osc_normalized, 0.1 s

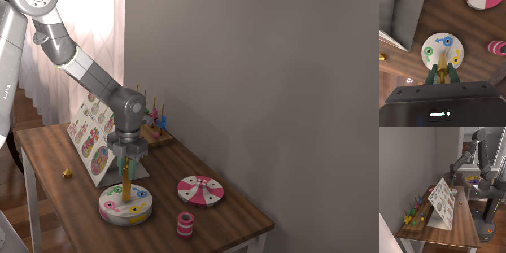R 488 -29 932, 1 0 -100, 28 -96 0, 25. Base. Camera -57 -792 1570, 64 62 -45, 73 -68 10

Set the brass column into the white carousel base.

[0.000, 0.000, 0.000, 0.000, 0.000, 0.000, 0.34, 0.000, 0.000, 0.000]
